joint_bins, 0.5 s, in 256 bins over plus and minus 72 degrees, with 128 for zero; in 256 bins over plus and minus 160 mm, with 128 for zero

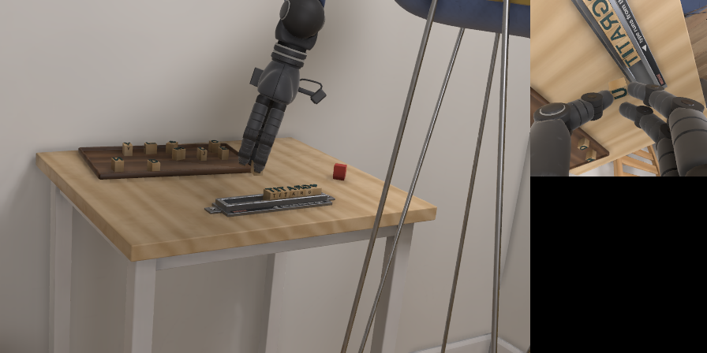R joints 72 58 -113 121 -44 -29 25, 542 -252 881, 16 20 -97, -44 89 11, 12, tips 0 -19 176, 15 21 178, -15 12 176. Torso joints 935. Base. Camera -189 944 1273, 49 -82 -29, -84 -53 9

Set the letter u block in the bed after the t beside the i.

127 125 126 128 129 132 106 0 128 128 128 128 128 128 128 128 128 127 128 128 128
